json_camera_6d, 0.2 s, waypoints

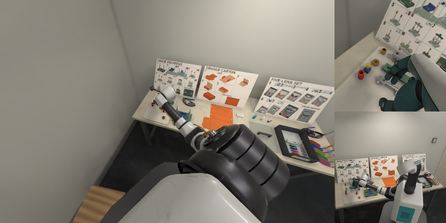R -55 -84 874, -33 57 76, 15 -76 63, 34, tips 15 22 124, 24 72 125, 6 71 125, -10 40 66, -21 39 59. Base. Head -41 51. Camera 763, 0 -63 -78
{"arm": {"position": [-0.055, -0.084, 0.874], "rotation": [-0.934, -0.317, -0.165, 0.147, -0.762, 0.631], "gripper": 0.034, "thumb": [0.015, 0.022, 0.124], "index": [0.024, 0.072, 0.125], "middle": [0.006, 0.071, 0.125], "ring": [-0.010, 0.040, 0.066], "little": [-0.021, 0.039, 0.059]}, "base": [0.000, 0.000, 0.000], "head": [-0.723, 0.888]}

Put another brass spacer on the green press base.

{"arm": {"position": [-0.070, -0.076, 0.893], "rotation": [-0.942, -0.265, -0.208, 0.078, -0.772, 0.631], "gripper": 0.034, "thumb": [0.015, 0.023, 0.124], "index": [0.024, 0.071, 0.125], "middle": [0.006, 0.072, 0.125], "ring": [-0.010, 0.040, 0.065], "little": [-0.022, 0.040, 0.059]}, "base": [0.000, 0.000, 0.000], "head": [-0.722, 0.888]}
